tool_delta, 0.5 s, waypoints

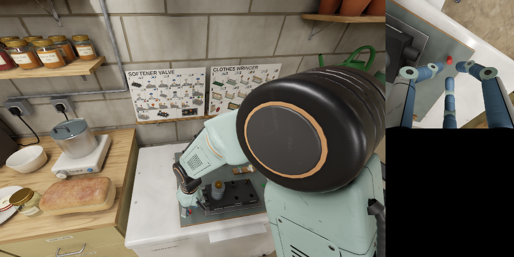R -13 629 277, 0 100 0, -99 0 -15, 25, tips 0 -21 146, 18 10 146, -18 10 147. Base. Camera 704, 0 63 78, 100 0 0

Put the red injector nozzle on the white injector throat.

R501499540500500500501t500500500i500500500m500500500 B500500500
